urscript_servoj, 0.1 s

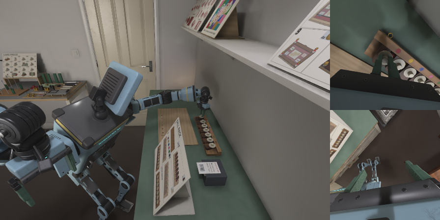R joints 33 136 30 91 140 -109 23, 376 -381 385, 0 0 -100, 0 -100 0, 110. L joints 121 64 -72 46 -103 102 34, 522 669 72, -2 1 -100, 81 -59 -2, 16. Torso joints 309. Base. Camera 794 -489 793, -41 76 -51, 88 47 0
servoj([0.5742, 2.3664, 0.5241, 1.5926, 2.4380, -1.9037, 0.4042]) # right
rq_move(0) # right
servoj([2.1197, 1.1227, -1.2533, 0.8086, -1.7970, 1.7819, 0.5997]) # left
rq_move(217) # left
set_torso([0.309])
set_base([0.000, 0.000, 0.0000])

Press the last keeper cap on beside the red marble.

servoj([2.1172, 1.1230, -1.2535, 0.8088, -1.7960, 1.7796, 0.6000]) # left
rq_move(254) # left
set_base([0.000, 0.000, 0.0002])
